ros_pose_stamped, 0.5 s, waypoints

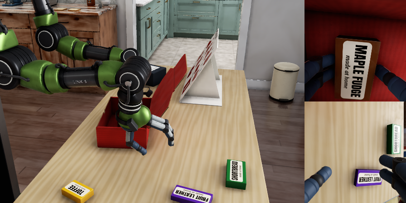R 614 -264 120, 50 19 -84, 86 -4 50, 71, tips 0 -44 146, 12 43 147, -12 44 147. L 491 70 21, 0 0 -100, 2 -100 0, 56, tips 0 36 145, 12 -36 147, -12 -36 147. Base. Camera 669 -1037 600, -8 91 -41, 100 9 0
right_pose: {position: {x: 0.6143, y: -0.2639, z: 0.1200}, orientation: {x: 0.675, y: 0.683, z: 0.256, w: 0.115}}
right_gripper: {position: 0.0710}
right_thumb: {thumb_x: 0.0000, thumb_y: -0.0445, thumb_z: 0.1459}
right_index: {index_x: 0.0115, index_y: 0.0434, index_z: 0.1467}
right_middle: {middle_x: -0.0115, middle_y: 0.0438, middle_z: 0.1468}
left_pose: {position: {x: 0.4912, y: 0.0703, z: 0.0206}, orientation: {x: -1.000, y: -0.011, z: 0.001, w: 0.002}}
left_gripper: {position: 0.0556}
left_thumb: {thumb_x: 0.0000, thumb_y: 0.0364, thumb_z: 0.1452}
left_index: {index_x: 0.0115, index_y: -0.0363, index_z: 0.1466}
left_middle: {middle_x: -0.0115, middle_y: -0.0363, middle_z: 0.1465}
base: {forward: 0.0000, left: 0.0000, turn_left: 0.000}

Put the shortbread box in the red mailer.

right_pose: {position: {x: 0.6213, y: -0.2659, z: 0.1151}, orientation: {x: 0.284, y: 0.941, z: 0.165, w: 0.079}}
right_gripper: {position: 0.0714}
right_thumb: {thumb_x: 0.0000, thumb_y: -0.0448, thumb_z: 0.1459}
right_index: {index_x: 0.0115, index_y: 0.0438, index_z: 0.1467}
right_middle: {middle_x: -0.0115, middle_y: 0.0442, middle_z: 0.1468}
left_pose: {position: {x: 0.4904, y: 0.0706, z: 0.0889}, orientation: {x: -1.000, y: -0.011, z: 0.001, w: 0.002}}
left_gripper: {position: 0.0713}
left_thumb: {thumb_x: 0.0000, thumb_y: 0.0449, thumb_z: 0.1452}
left_index: {index_x: 0.0115, index_y: -0.0437, index_z: 0.1466}
left_middle: {middle_x: -0.0115, middle_y: -0.0437, middle_z: 0.1465}
base: {forward: 0.0000, left: -0.0001, turn_left: 0.000}
